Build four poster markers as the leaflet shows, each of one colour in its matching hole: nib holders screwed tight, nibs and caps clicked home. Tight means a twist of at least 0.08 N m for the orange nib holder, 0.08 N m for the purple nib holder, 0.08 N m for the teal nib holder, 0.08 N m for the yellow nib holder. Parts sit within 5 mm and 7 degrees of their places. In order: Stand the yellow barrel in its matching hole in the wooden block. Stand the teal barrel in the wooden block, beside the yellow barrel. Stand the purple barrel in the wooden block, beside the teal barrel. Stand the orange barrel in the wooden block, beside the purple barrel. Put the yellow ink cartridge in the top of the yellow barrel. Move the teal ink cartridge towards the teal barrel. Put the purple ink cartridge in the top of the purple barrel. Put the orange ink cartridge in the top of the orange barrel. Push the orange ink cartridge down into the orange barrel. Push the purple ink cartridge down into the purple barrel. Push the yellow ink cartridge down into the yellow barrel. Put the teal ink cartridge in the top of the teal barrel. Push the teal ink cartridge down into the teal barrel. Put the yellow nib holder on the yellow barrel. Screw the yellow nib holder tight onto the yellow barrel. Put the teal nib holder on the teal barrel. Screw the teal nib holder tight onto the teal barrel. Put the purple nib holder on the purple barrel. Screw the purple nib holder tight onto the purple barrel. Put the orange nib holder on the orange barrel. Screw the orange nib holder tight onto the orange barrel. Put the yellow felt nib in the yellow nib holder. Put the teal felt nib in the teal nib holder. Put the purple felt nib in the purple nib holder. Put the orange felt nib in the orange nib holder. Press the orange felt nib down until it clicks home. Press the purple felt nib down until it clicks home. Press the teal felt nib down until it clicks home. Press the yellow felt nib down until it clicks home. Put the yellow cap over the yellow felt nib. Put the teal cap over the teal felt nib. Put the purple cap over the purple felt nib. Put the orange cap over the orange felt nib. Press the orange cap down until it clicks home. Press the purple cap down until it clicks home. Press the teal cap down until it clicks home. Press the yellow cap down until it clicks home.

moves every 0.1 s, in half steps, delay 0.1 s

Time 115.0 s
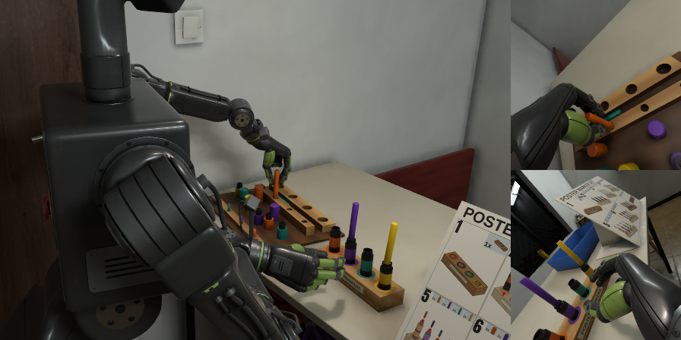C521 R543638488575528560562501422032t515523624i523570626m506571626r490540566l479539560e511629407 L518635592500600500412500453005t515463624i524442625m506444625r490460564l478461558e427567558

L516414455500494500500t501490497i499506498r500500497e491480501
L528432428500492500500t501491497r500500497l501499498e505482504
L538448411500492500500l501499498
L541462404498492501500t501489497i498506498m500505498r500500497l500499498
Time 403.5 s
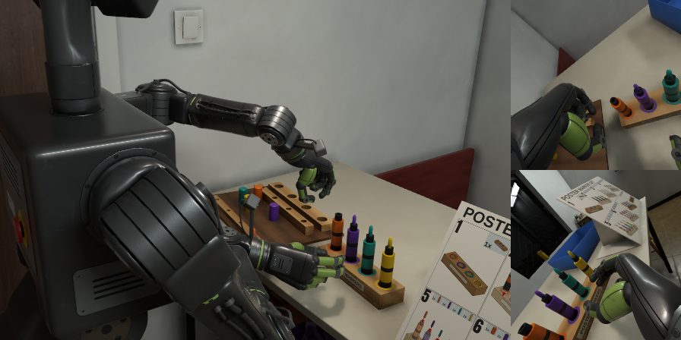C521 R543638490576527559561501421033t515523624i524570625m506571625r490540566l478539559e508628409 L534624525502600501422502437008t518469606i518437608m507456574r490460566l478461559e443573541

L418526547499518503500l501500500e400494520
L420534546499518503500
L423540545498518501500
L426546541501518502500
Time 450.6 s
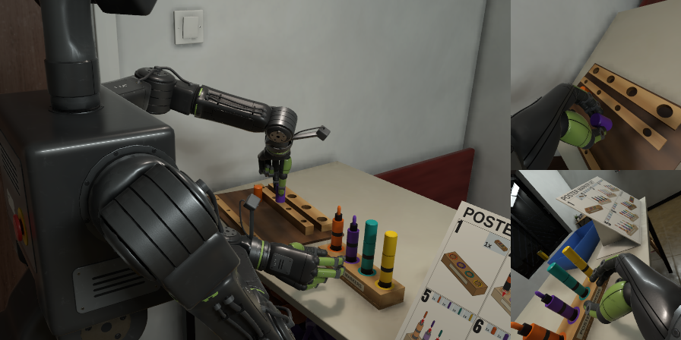C521 R543639490576527559561501421033t515523624i524570625m506571625r490540566l478539559e508628409 L522630563501600496504496400018t515470624i524437625m507437625r490460560l479461555e447563540

L547440429494528496500m499506498r500499497l500499498e515470494
L550448425494530496500
L549452424497530497500
L550458421497528497500r500499498l500499498
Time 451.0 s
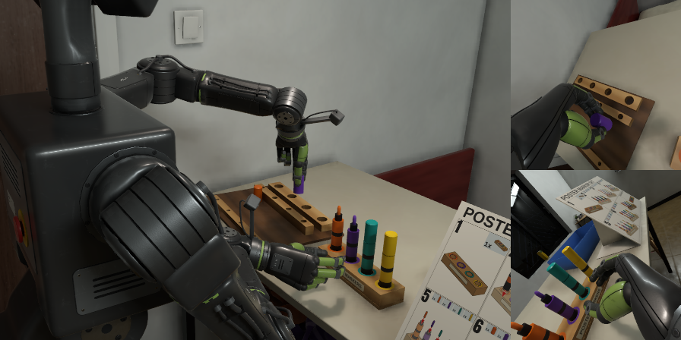C521 R543639490576528559561501421033t515523624i524570625m506571625r490540566l478539559e508628409 L533619547502600492482492402017t515470624i524437625m506437625r490459558l479460553e452558538

L552464420494528496500
L554468419494528496500e539488480
L556470419494528496500r499498499e540486478
L555476417494528496500e542488475
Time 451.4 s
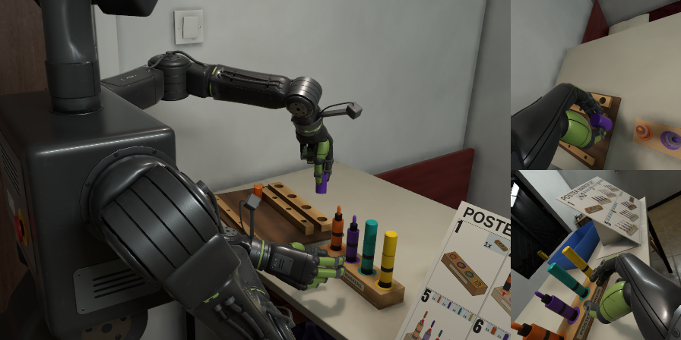C521 R543638490576527559561501421033t515523624i524570625m506571625r490540566l478539559e508628409 L545612530503599487462489408017t515470624i524437625m506437625r490458556l478459551e460556534

L555484417496528495500
L551494423497526497500
L545504434497524497500
L527516457497516497500
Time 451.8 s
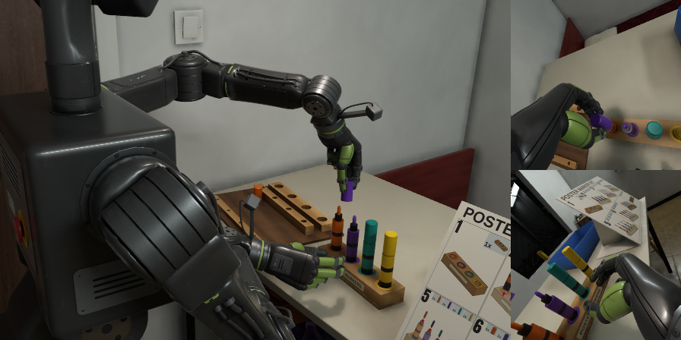C521 R543639490576528559561501421033t515523624i524570625m506571625r490540566l478539559e508628409 L556611514502599483445487418017t515470624i524437625m506437625r490457556l478459551e469556528

L509524481499508498500
L501516493
hold
hold
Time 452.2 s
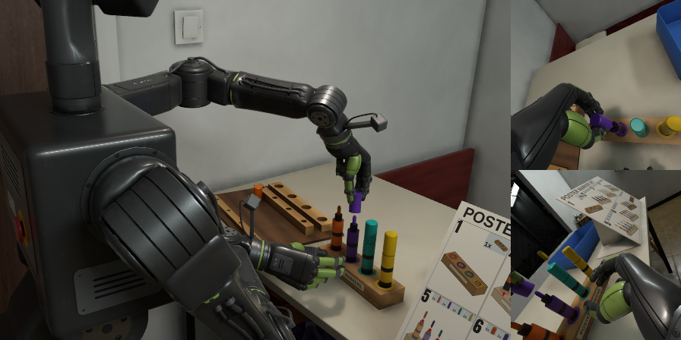C521 R543638490576527559561501421033t515523624i524570625m506571625r490540566l478539559e508628409 L558614512502598483441487420017t515470624i524437625m506437625r490457556l478459551e470558528

hold
L499506498499500498500
L499514498
L498518496
L498516496501500497500
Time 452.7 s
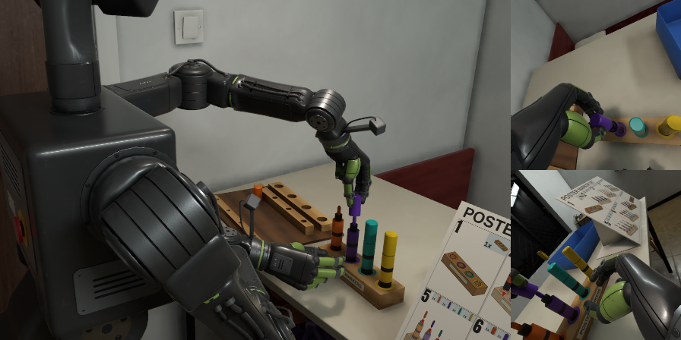C521 R543639490576528559561501421033t515523624i524570625m506571625r490540566l478539559e508628409 L557617512503598482441487420017t515470624i524437625m506437625r490457556l478459551e470560528

L498516496
L498516496
L498510496
L501506497
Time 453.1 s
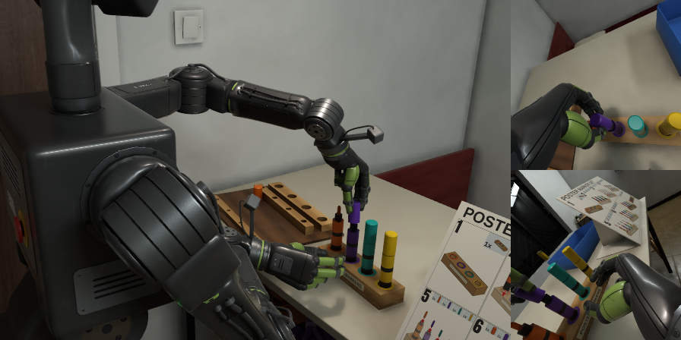C521 R543639490576528559561501421033t515523624i524570625m506571625r490540566l478539559e508628409 L557621511504598482441488420017t515470624i524437625m506437625r490457556l478459551e469562528

L500502496
L500500491503500501500e505496496
L500498489508500503500e511492491
L501498488514500502500e520490485
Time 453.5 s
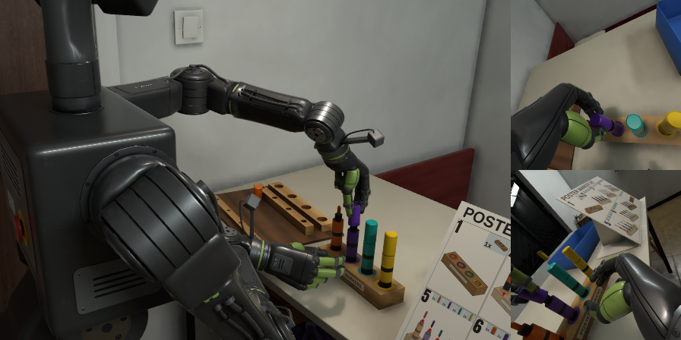C521 R543638490576527559561501421033t515523624i524570625m506571625r490540566l478539559e508627409 L557621510503599485441489420017t515470624i524437625m506437625r490457556l478459551e471561527

L502502490521500504500
L501502488526500504500
L500504491517500504500
L500504496
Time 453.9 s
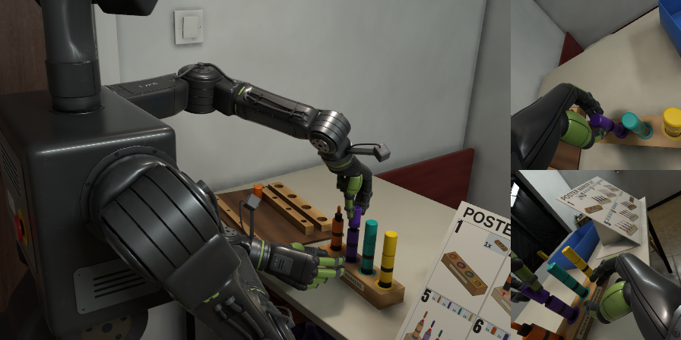C521 R543639490576528559561501421033t515523624i524570625m506571625r490540566l478539559e508628409 L558623509500600499441500419017t515470624i524437625m506437625r490457556l478459551e475560524

hold
hold
hold
L498498496
hold
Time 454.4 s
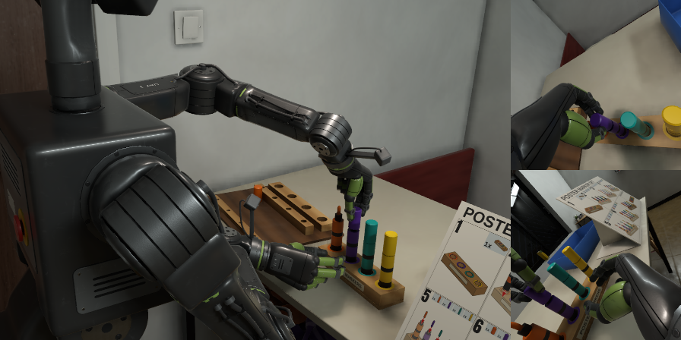C521 R543639490576528559561501421033t515523624i524570625m506571625r490540566l478539559e508628409 L558623509500600499441499419017t515470624i524437625m506438625r490457556l478459551e475560524

L499502498
L499506498501500497500t500491498i499504499m500504499
Lt500497500i500502500m500501500
L498500496t500501500i500499500m500499500
Lt500503500i500497500m500497500
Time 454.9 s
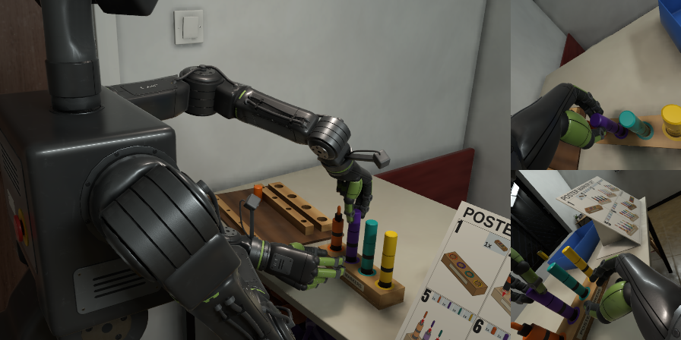C521 R543639490576528559561501421033t515523624i524570625m506571625r490540566l478539559e508628409 L558624510501600500441500419019t514470625i524436626m506437625r490457556l478459551e475561524

L499498498t500505500i500495500m500495500
Lt501508500i500492500m500492500r500502504l500500503
Lt501505500i500495500m500494500l500501503
Lm500497500r500502507l501502506
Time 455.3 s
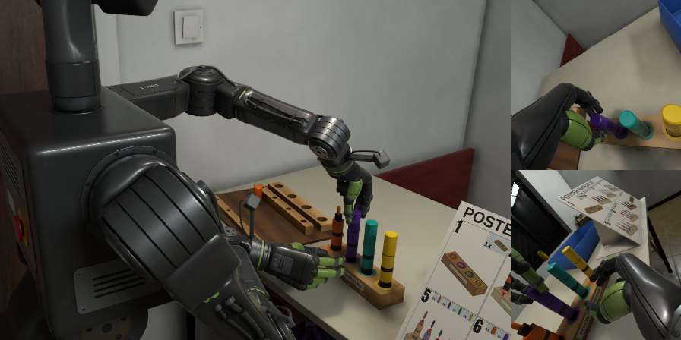C521 R543639490576528559561501421033t515523624i524570625m506571625r490540566l478539559e508628409 L558624510501600500441500419032t515477625i524430625m506430625r490458558l478459552e475561524

Lr500500504l500501503
Lr500500504l500500502
L498494496l500500502
L498478496r500500502
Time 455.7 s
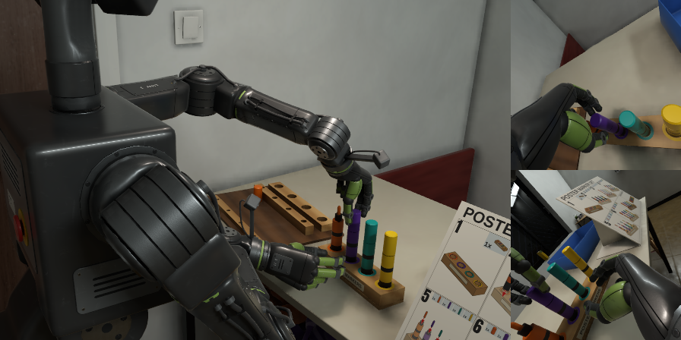C521 R543639490576528559561501421033t515523624i524570625m506571625r490540566l478539559e508628409 L558624510501600500441500419034t515478625i524429625m506429625r490459563l478460556e475561524

L496460502r500500502
L483456527500502500500l501500501
L468460556500506500500r500501501l501500501e456474535
L455474577500508500500m500499500r500501501
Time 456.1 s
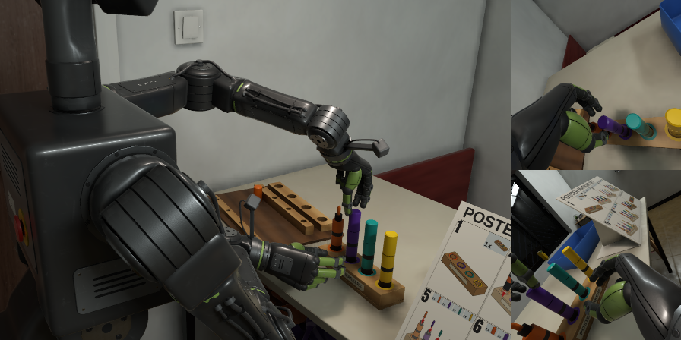C521 R543639490576527559561501421033t515523624i524570625m506571625r490540566l478539559e508628409 L556617514501600500440500420034t515478625i524429625m506429625r490459565l478461558e469557528

L448488586501508502500l500500501
L446500591501508502500
L446502591500508500500
L445504590500508500500e427504532
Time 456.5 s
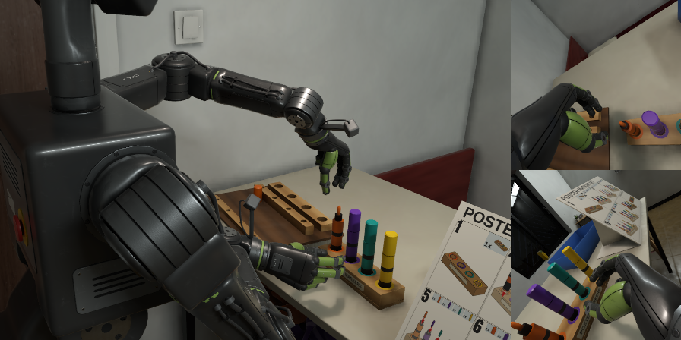C521 R543639490576528559561501421033t515523624i524570625m506571625r490540566l478539559e508628409 L545616533500600500435500424035t515478625i524429625m506428625r490460566l478461559e453557538

L447506589500508500500e431504526
L447510589500508500500e433506521
L447512589500510500500
L447514589500510500500
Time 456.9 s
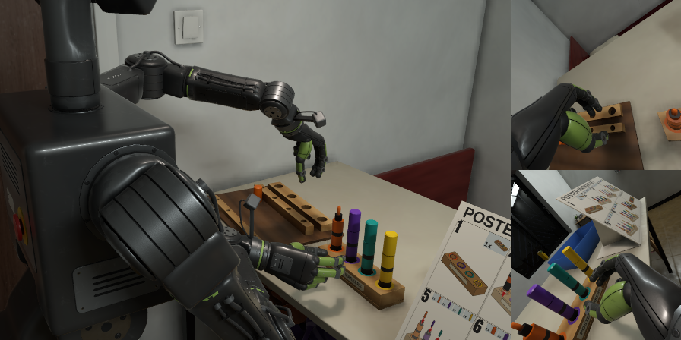C521 R543639490576528559561501421033t515523624i524570625m506571625r490540566l478539559e508628409 L533618552500600499431500428035t515478625i524429625m506428625r490460566l478461559e438558543

L447514589500508500500
L447518589501508502500
L448520586503508501500e462510504
L448524586502508499500e470508502
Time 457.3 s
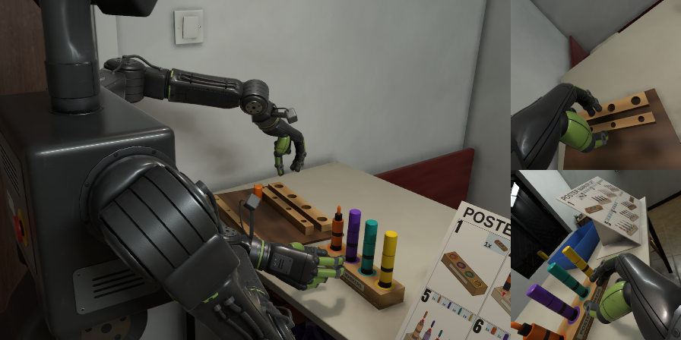C521 R543638490576528559561501421033t515523624i524570625m506571625r490540566l478539559e508628409 L522622572500600499426499433035t515478625i524429625m506428625r490460566l478461559e428561544

L448528586500508500500
L449536583500508500500
L452542580502508499500
L460550568502508499500
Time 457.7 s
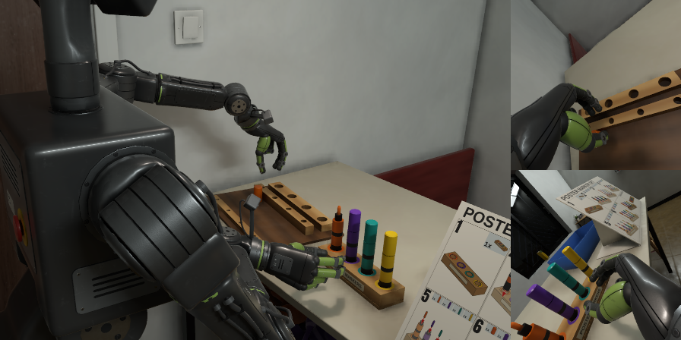C521 R543639490576528559561501421033t515523624i524570625m506571625r490540566l478539559e508628409 L511629591500600499422499437035t515478625i524429625m506428625r490460566l478461559e425566544

L468556551501508502500
L482550528501506502500
L493536510
L497518499502502499500
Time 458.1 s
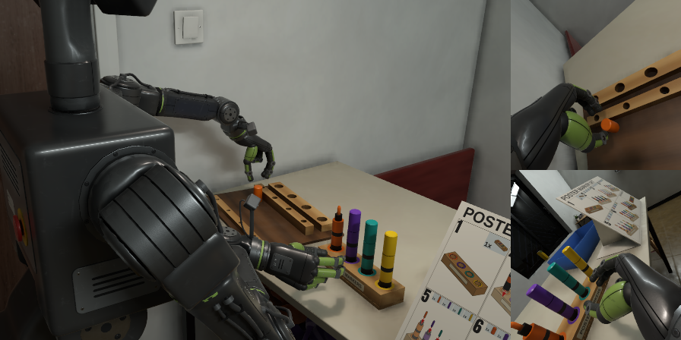C521 R543639490576528559561501421033t515523624i524570625m506571625r490540566l478539559e508628409 L505641601499600499419499441035t515478625i524429625m506428625r490460566l478461559e428572544

hold
hold
hold
hold
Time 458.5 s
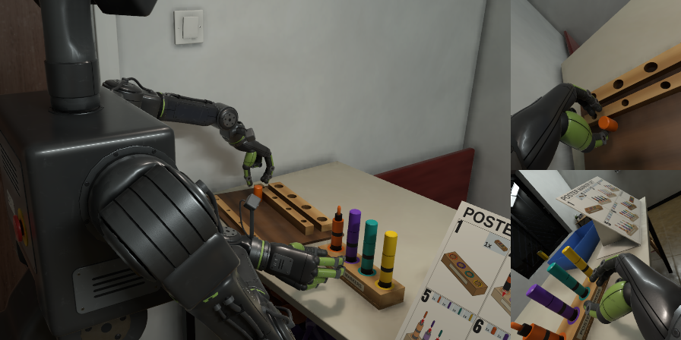C521 R543639490576528559561501421033t515523624i524570625m506571625r490540566l478539559e508628409 L505643601500600499419499441035t515478625i524429625m506428625r490460566l478461559e428573544

hold
L500496496
hold
L500496496
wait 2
L500506496
L498514496
L499520498
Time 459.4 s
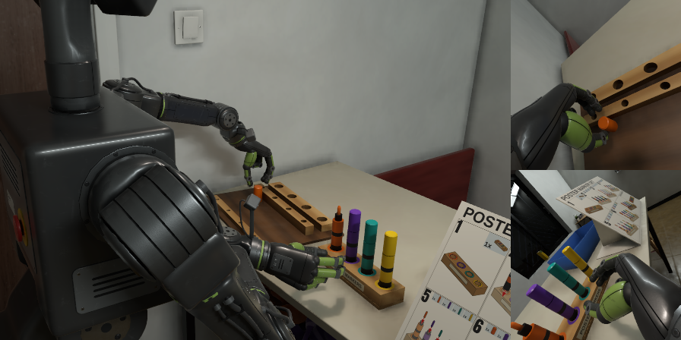C521 R543639490576528559561501421033t515523624i524570625m506571625r490540566l478539559e508628409 L506644601500600499419499442035t515478625i524429625m506428625r490460566l478461559e428574543

L499520498t500494500i500505500m500505500
L498516496
L498506496t500494500i500505500m500505500
L500500496t500495500i500505500m500505500
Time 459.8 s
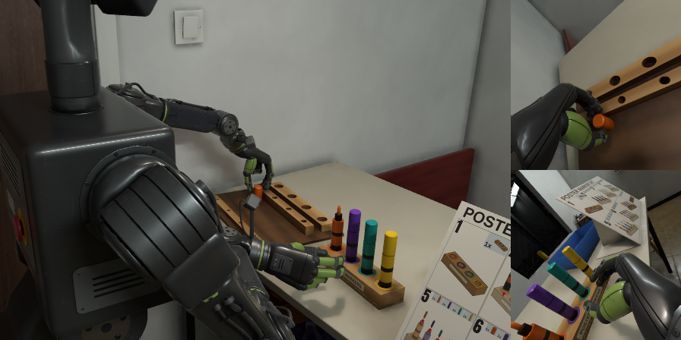C521 R543639490576528559561501421033t515523624i524570625m506571625r490540566l478539559e508628409 L505648601500600499419499441026t515473625i524433625m506432625r490460566l478461559e429576543

Lt500495500i500505500m500505500
Lt500495500i500505500m500505500
Lt500500499i500500499m500506500
Lt500493498i499504499m500503499r500500499
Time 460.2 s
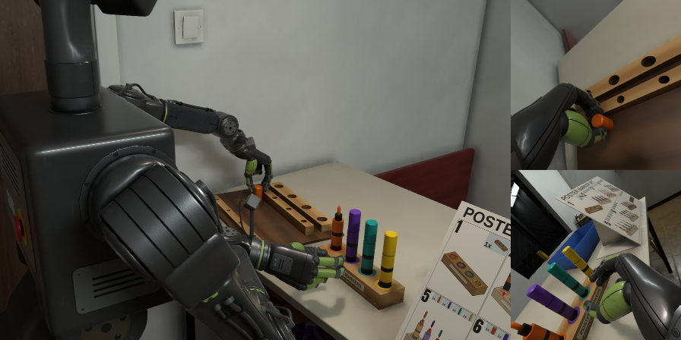C521 R543639490576528559561501421033t515523624i524570625m506571625r490540566l478539559e508628409 L506648601500600499419499441019t515470625i524436626m506436626r490460566l478461559e430576543

Lt501486495i499506498m500505497r500500497l501500498
L499494498t501485496m500504497
L498478496r500500497l501499497
L500454496i499506498r500500497e493474505
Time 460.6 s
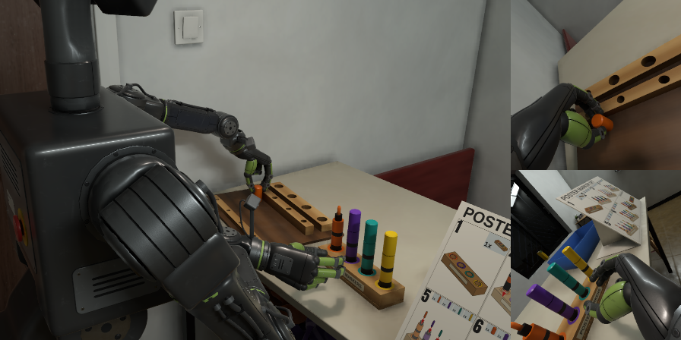C521 R543639490576528559561501421033t515523624i524570625m506571625r490540566l478539559e508628409 L506648601500600499419499442017t515469624i524437625m506437625r490460564l479461558e429575543

L503430488500498500500t501488497l501500498
L511412475498494501500i499507498m500506498r500500497l500500498
L524412455496494502500
L535422436494494501500t502487496r500499497l500500498
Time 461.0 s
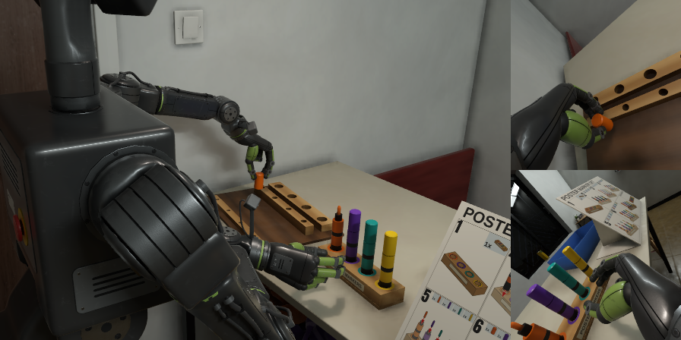C521 R543638490576527559561501421033t515523624i524570625m506571625r490540566l478539559e508628409 L507633598500600498420499439017t515469624i524437625m506437625r490460560l479460555e425566544

L543434424494494501500t502485496i499508498m500507497r500499497l500499498
L547444418494492501500t502483495i498508498m500508497l500499498e513470499
L551452412494492501500i498509497r500499498l500499498e521472497
L553458411494492501500l500499498e529474496
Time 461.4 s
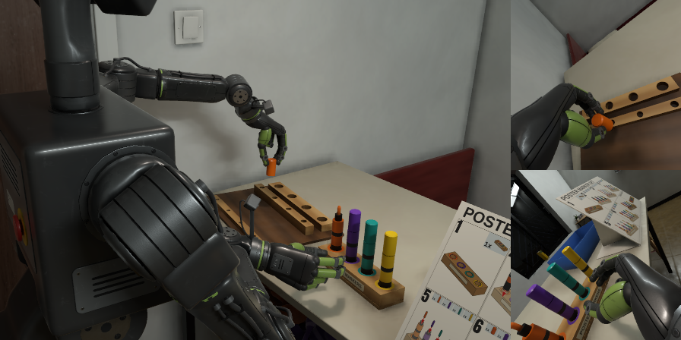C521 R543638490576527559561501421033t515523624i524570625m506571625r490540566l478539559e508627409 L517620582500600494424496435017t515469624i524437626m507437625r490459557l478459552e427559544

L552466409494494501500r500499499
L552466409496494500500
L551470408494492501500
L553474407494492501500r499499499
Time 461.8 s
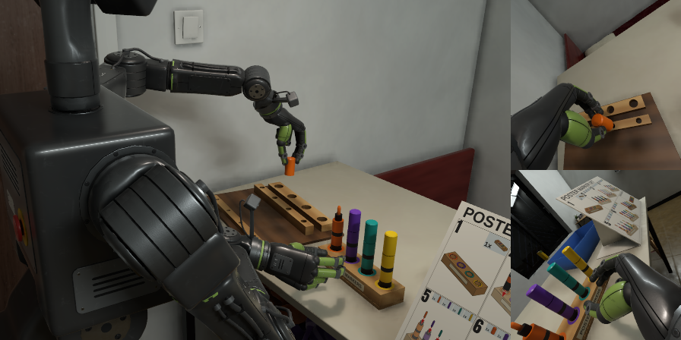C521 R543639490576528559561501421033t515523624i524570625m506571625r490540566l478539559e508628409 L528613563500600490427493432017t515469624i524437625m507437625r490458556l478458551e435556543

L553478407494494501500e559480485
L553482407494494501500
L553486407496492500500
L553490407496492500500
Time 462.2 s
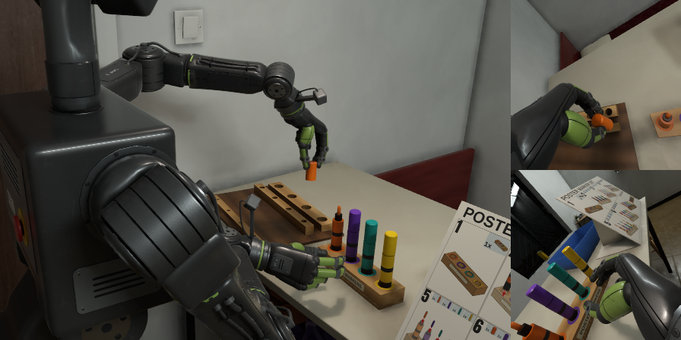C521 R543639490576528559561501421033t515523624i524570625m506571625r490540566l478539559e508628409 L540609543500599486431489428017t515469624i524437625m507437625r489457556l478458551e448552539

L550498410494494501500
L544506422496496500500e558498472
L529518448497496499500
L513524475
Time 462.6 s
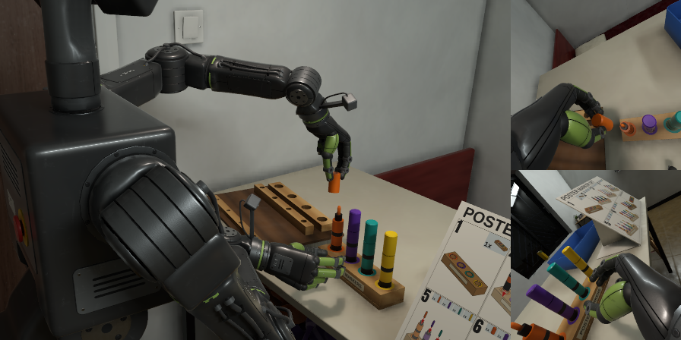C521 R543639490576528559561501421033t515523624i524570625m506571625r490540566l478539559e508628409 L550610525500598483434487426017t515469624i524437625m507437625r489457556l478458551e460552534

L501518493
Lt503483494m499508496
hold
hold
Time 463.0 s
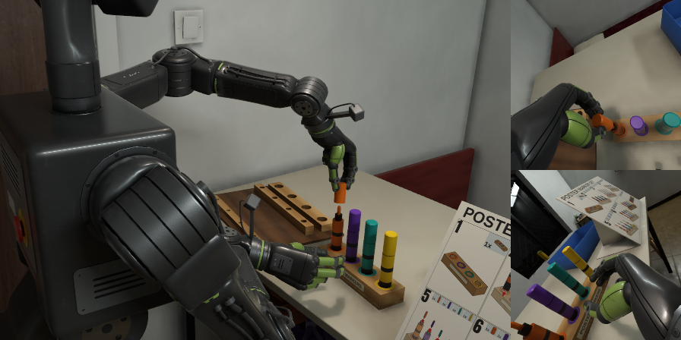C521 R543639490576528559561501421033t515523624i524570625m506571625r490540566l478539559e508628409 L551613524501598482435487425016t515469624i524437625m506437625r489457556l478458551e460554534

L500504496
L498514496497500499500
L498518496
L498516496499498498500
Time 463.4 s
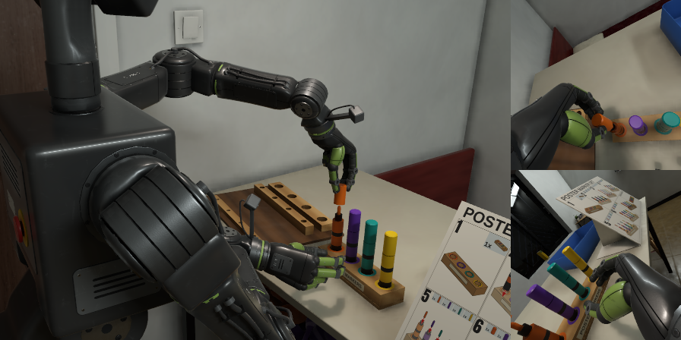C521 R543639490576528559561501421033t515523624i524570625m506571625r490540566l478539559e508628409 L551615524501598481435486425016t516469624i524437625m506438625r489457556l478458551e460555534

L498516496499500498500
L499516498499500498500
L499512498
L499506498
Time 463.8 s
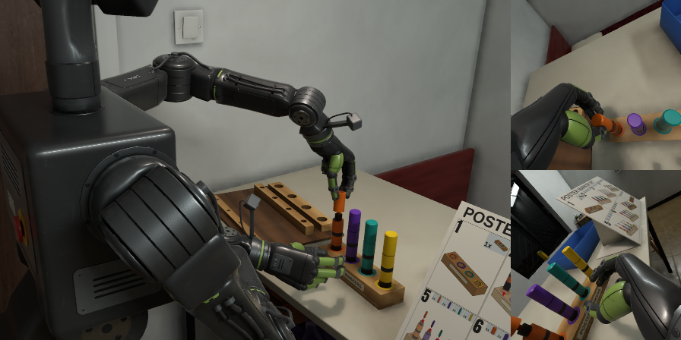C521 R543639490576528559561501421033t515523624i524570625m506571625r490540566l478539559e508628409 L551619524502598480435486425016t516469624i524437625m506438625r489457556l478458551e460557534

L499502494
L500500491503500501500
L500500489509500500500
L500498489516500502500
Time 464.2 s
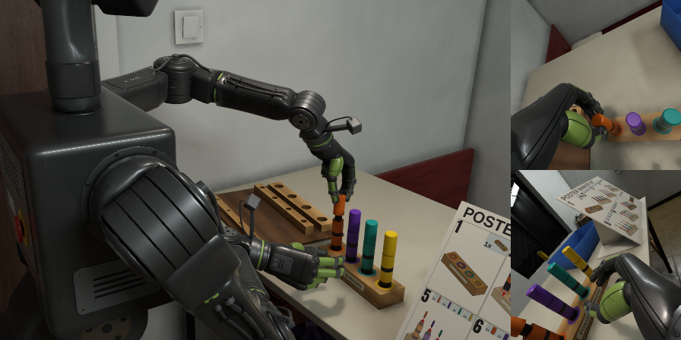C521 R543639490576528559561501421033t515523624i524570625m506571625r490540566l478539559e508628409 L551620523502598482435487425016t516469624i524437625m506438625r489457556l478458551e461557534

L501500487521500504500t501483495m500507498
L501502487523500503500e524488485
L500504491516502502500e517488488
L500504496e507496495
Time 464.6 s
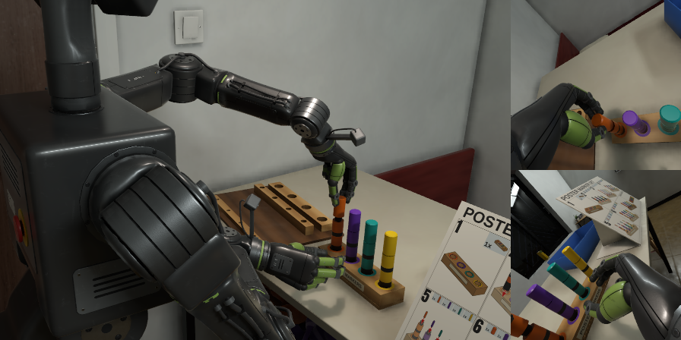C521 R543638490576528559561501421033t515523624i524570625m506571625r490540566l478539559e508627409 L551621521500600496435497424017t515469624i524437625m506437625r489457556l478458551e465555531

Le502506499
hold
hold
hold
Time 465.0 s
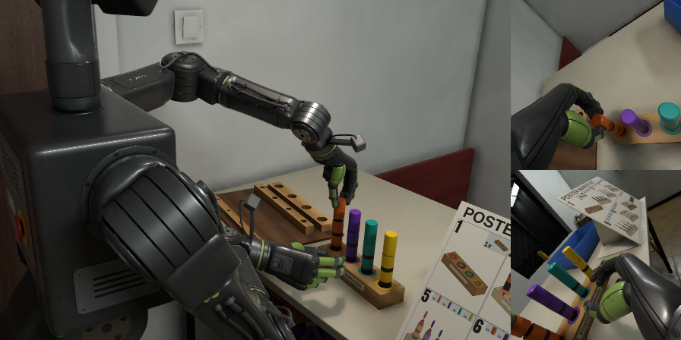C521 R543638490576527559561501421033t515523624i524570625m506571625r490540566l478539559e508628409 L551622522500600497435498424017t515469624i524437625m506437625r489457556l478458551e465555531

L498502496502500499500
L498506496t501487496i499507498m500506497
L498504496t500496499i500502499m500502499
Lt500501500i500499500m500499500
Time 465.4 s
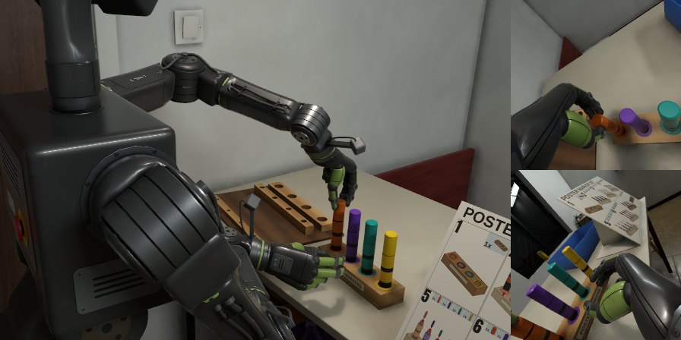C521 R543639490576528559561501421033t515523624i524570625m506571625r490540566l478539559e508628409 L551623521500600498435499424017t515469624i524437625m506437625r489457556l478458551e465556531

Lt500503500i500497500m500497500
Lt500505500i500495500m500495500
Lt500508500i500492500m500492500r500500503l501502503
Lt500506500i500495500m500494500r500501503l500501503
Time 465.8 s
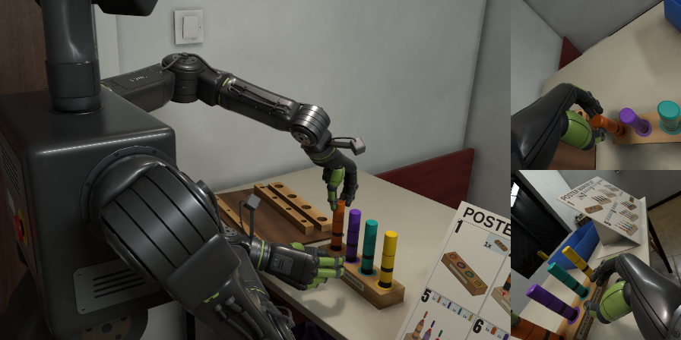C521 R543639490576528559561501421033t515523624i524570625m506571625r490540566l478539559e508628409 L551623521500600498435499424028t515474624i524431625m506431625r489458556l478458551e465556531

Lm500497500r500502507l501502506
Lr500501503l500501504
Lr500500502
L499496498r500500502l500500502
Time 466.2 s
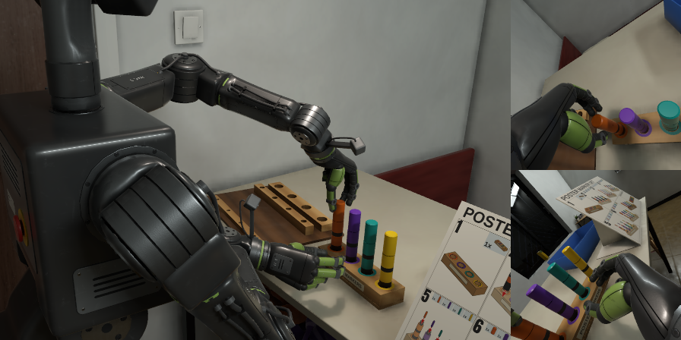C521 R543639490576528559561501421033t515523624i524570625m506571625r490540566l478539559e508628409 L551623521500600498435499424034t515478624i524429625m506428625r490459561l478460557e465556531

L499484498
L499468498l501500502
L500460496r500500502
L500464496
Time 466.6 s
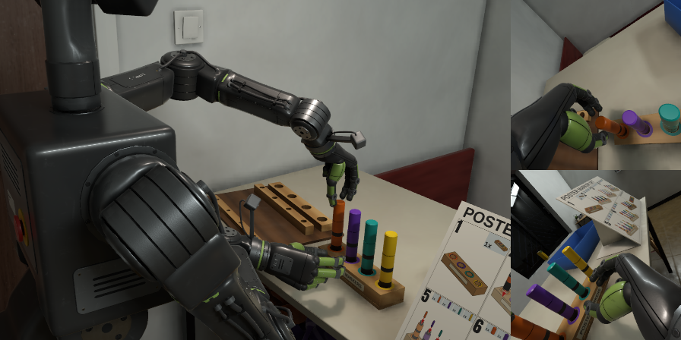C521 R543639490576528559561501421033t515523624i524570625m506571625r490540566l478539559e508628409 L551618521500600498435499424034t515478624i524429625m506428625r490459564l478461559e464554531

L498478496r500500502l501500501
L499490498
Lr500501501
hold
hold
